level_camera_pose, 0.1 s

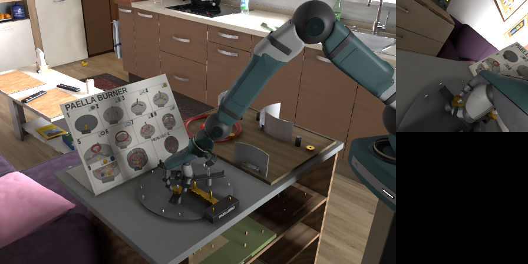R -55 688 961, 0 100 0, -99 0 15, 13, tips 14 27 124, 16 66 125, 7 45 69. Base. Camera 751, 0 46 89, 100 -1 0
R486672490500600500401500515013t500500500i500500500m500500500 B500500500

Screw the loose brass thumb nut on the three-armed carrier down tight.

R486672490500600500401500515015t503497500i498502500m500500499
